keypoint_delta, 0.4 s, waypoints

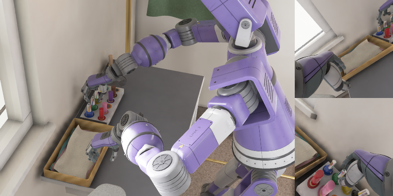R -172 1205 1465, -16 99 -1, -99 -16 5, 29, tips 15 25 124, 23 69 125, 6 69 125, -10 40 66. L -100 1162 1100, 0 100 1, 97 1 -25, 42, tips 15 -18 124, 21 -75 125, 4 -75 125, -12 -76 122. Base. Camera 1281, 3 63 78, 100 -4 0

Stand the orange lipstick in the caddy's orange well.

R501469502504501500495500500t500499500i500501500m500502500r500500500 L500500500504500499496500501t500500501i500500501m500500500r500500500 B500500500
